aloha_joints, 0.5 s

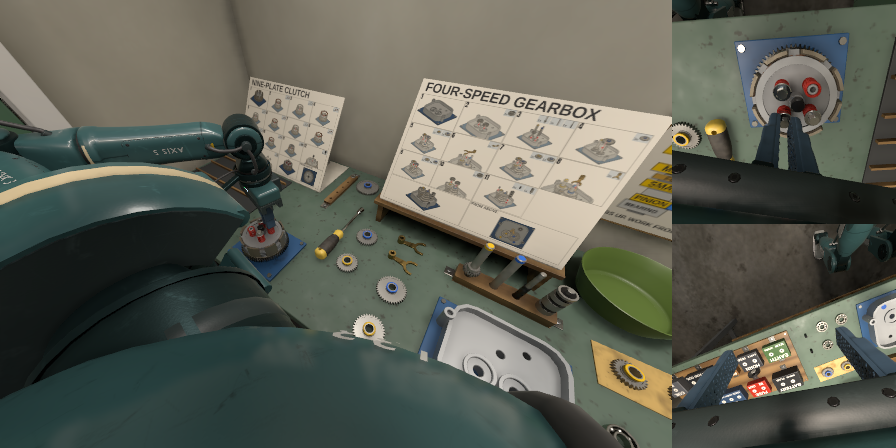R joints 120 -11 64 118 49 101 62, 191 -453 352, 0 0 -100, 0 100 0, 110. L joints 87 110 -93 131 -93 85 -166, 248 437 99, 0 0 -100, 13 99 0, 10. Torso joints 400. Base. Head 44 46. Camera 87 56 484, 50 48 -72, 69 -72 0
[1.520, 1.920, -1.622, 2.294, -1.626, 1.488, -2.894, 0.09, 2.090, -0.194, 1.116, 2.054, 0.850, 1.758, 1.089, 1.00, 0.400, 0.000, 0.000, 0.000, 0.767, 0.806]

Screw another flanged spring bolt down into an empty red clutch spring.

[1.519, 1.920, -1.621, 2.294, -1.626, 1.488, -2.895, 0.23, 2.090, -0.194, 1.117, 2.054, 0.850, 1.758, 1.089, 1.00, 0.400, 0.000, 0.000, 0.000, 0.767, 0.806]
